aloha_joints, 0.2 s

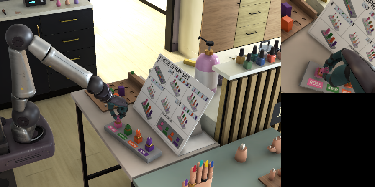R joints 24 5 6 126 42 19 -58, 452 -68 85, -1 0 -100, 100 7 -1, 10, tips 15 35 124, 24 61 125, 6 58 125, -10 43 56, -22 42 51. Torso joints 557. Base. Camera -84 -1344 1033, 39 76 -51, 89 -45 1
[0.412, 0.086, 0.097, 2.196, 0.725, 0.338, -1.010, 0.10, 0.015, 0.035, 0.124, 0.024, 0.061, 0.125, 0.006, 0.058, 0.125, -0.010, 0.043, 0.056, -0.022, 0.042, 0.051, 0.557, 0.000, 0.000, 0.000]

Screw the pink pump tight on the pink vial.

[0.280, 0.066, 0.027, 2.220, 0.402, 0.240, -0.512, 0.00, 0.019, 0.059, 0.114, 0.021, 0.046, 0.119, 0.006, 0.049, 0.120, -0.010, 0.043, 0.056, -0.021, 0.041, 0.052, 0.557, 0.000, 0.000, 0.000]
